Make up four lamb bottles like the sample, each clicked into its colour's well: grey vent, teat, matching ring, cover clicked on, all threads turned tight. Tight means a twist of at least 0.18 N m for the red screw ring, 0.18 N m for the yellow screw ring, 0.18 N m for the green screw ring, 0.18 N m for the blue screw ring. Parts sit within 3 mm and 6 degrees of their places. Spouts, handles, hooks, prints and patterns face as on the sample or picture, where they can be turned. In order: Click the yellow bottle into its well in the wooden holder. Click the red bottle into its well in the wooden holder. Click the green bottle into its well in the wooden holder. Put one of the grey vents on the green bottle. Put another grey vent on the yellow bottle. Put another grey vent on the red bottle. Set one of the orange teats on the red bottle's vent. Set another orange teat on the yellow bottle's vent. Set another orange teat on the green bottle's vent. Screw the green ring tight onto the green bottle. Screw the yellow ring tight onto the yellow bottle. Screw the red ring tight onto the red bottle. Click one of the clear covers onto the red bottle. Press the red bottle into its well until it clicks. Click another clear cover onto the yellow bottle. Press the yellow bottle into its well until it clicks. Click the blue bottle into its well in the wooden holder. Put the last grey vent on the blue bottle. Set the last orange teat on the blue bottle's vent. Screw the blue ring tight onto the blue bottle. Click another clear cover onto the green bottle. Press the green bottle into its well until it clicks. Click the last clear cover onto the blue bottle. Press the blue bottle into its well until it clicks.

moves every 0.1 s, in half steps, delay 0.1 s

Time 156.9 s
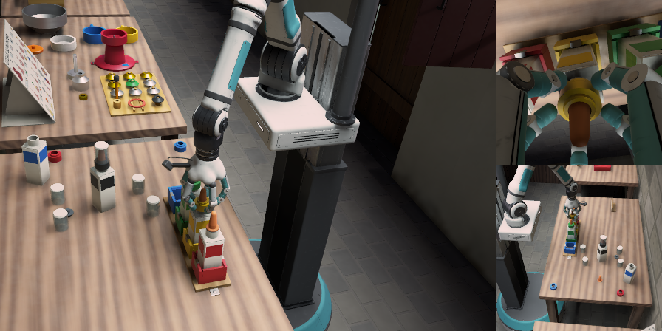C534 R499726535500600500569500572048t500468646i530490646m519526646r481526647l470490646e527581589

R500500502500506500500t500505500i496502500m498496500r503496500
R500500502500530500500t500499500i501500500m497496500r503496500l504502500
R502500502498556500500t500499500i501500500m500501500r500499500
R502500502498580500500m500501500l504501501
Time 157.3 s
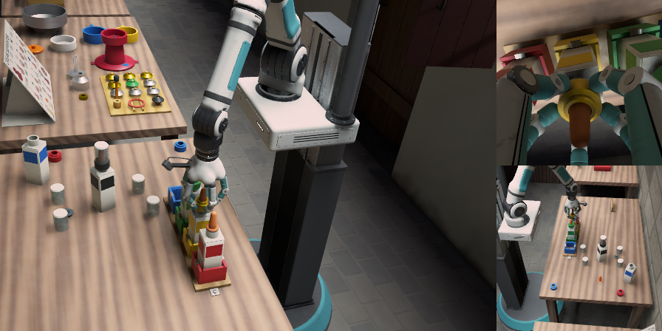C534 R499726535500600500579500562041t500471647i529491647m517523647r484523647l473491646e527581588

R500502502500596500500t500507498i491503497m495493497r505493496l506502497
R499502504500604500500t500513495i483506493m490486493r510486492l514504493
R501502504500606500500t500517492i478507489m486481488r514481488l520506488
R501502504500604500500m487482489
